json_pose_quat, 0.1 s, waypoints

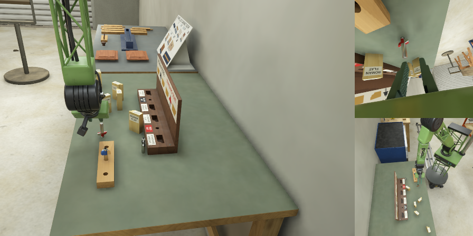R 717 -5 78, 52 45 -73, -65 76 0, 27. Camera 136 -707 601, 74 45 -49, 55 -83 7
{"arm": {"position": [0.717, -0.005, 0.078], "rotation": [0.347, -0.319, 0.872, 0.129], "gripper": 0.027}}

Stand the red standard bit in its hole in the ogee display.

{"arm": {"position": [0.736, -0.012, 0.069], "rotation": [0.418, -0.246, 0.866, 0.123], "gripper": 0.026}}
